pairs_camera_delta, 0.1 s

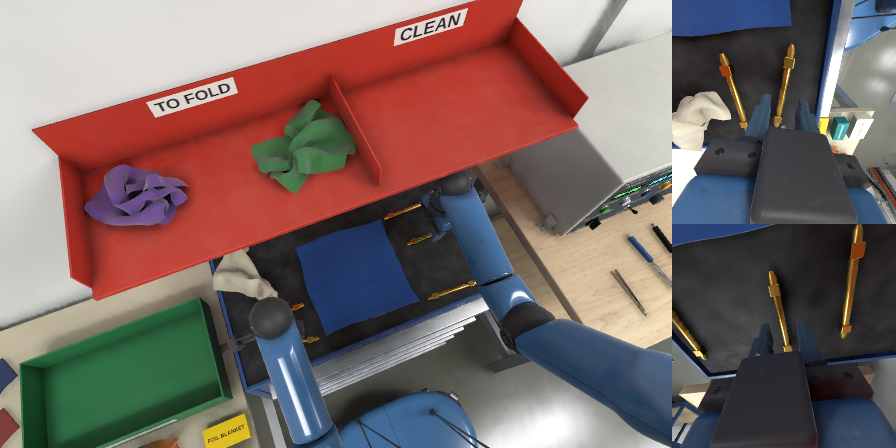R 250 14 1048, 2 45 89, -37 -83 42, 36. L -111 267 920, 2 44 90, 15 89 -44, 36. Base. Camera 991, -2 -44 -90

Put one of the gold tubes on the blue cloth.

R: position x=+0 y=+3 z=+4 | L: position x=+0 y=+2 z=+4
